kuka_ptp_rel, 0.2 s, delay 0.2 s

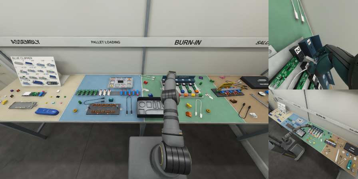R joints 5 72 -27 42 21 28 -27, 704 -213 53, 0 -40 -92, 100 -1 0, 0, tips 15 29 91, 16 46 92, 6 38 53. Torso joints 548. Base. Head 0 48. Camera 19 158 699, 67 0 -74, 0 -100 0

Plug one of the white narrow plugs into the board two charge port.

PTP_REL {A1 -6.35, A2 2.24, A3 -8.39, A4 3.12, A5 -2.51, A6 -2.62, A7 6.74}
GRIP(0.0)
